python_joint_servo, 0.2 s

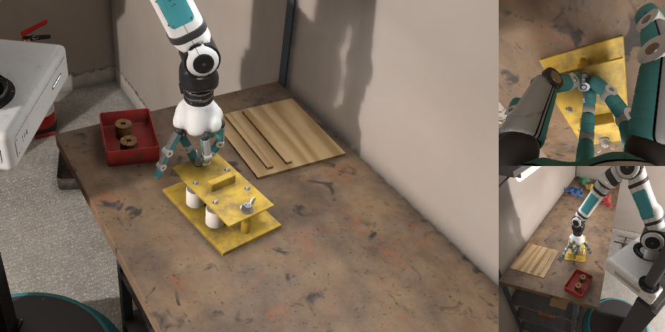R joints -20 29 126 1 25 49, 448 146 84, 0 0 -100, 87 -49 0, 14, tips 0 -10 146, 90 -29 145, 16 6 146, 1 17 145, -94 -30 143. Torso joints 749. Base. Camera 583 -946 948, -2 78 -62, 100 7 7
arm.servo_j([-0.357, 0.507, 2.197, 0.009, 0.432, 0.859])
arm.gripper.move(0.014)
arm.move_thumb(0.000, -0.010, 0.146)
arm.move_index(0.090, -0.029, 0.145)
arm.move_middle(0.016, 0.006, 0.146)
arm.move_ring(0.001, 0.017, 0.145)
arm.move_little(-0.094, -0.030, 0.143)
torso.move(0.749)
base.move(0.000, 0.000, 0.000)

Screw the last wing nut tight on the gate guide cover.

arm.servo_j([-0.355, 0.507, 2.192, 0.008, 0.438, 1.042])
arm.gripper.move(0.018)
arm.move_thumb(0.000, 0.020, 0.120)
arm.move_middle(-0.009, -0.012, 0.124)
arm.move_ring(0.009, -0.012, 0.125)
arm.move_little(-0.091, -0.029, 0.144)
